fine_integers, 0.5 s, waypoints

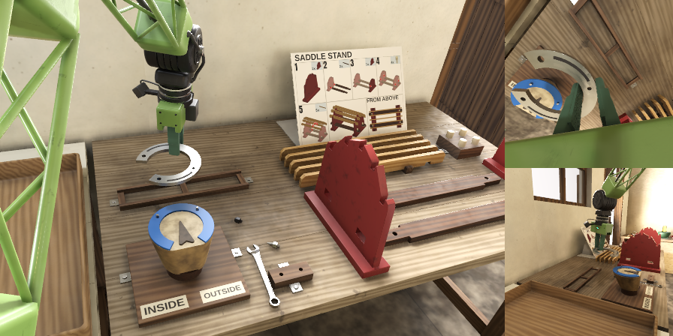R 857 166 195, 7 6 -100, 98 20 8, 24. Base. Camera 173 -189 692, 79 21 -57, 30 -95 7
85724,16614,19468,19648,24226,1399,2361,0,0,0

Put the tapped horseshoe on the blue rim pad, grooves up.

76065,14978,20284,8279,30123,514,15,8,-6,0
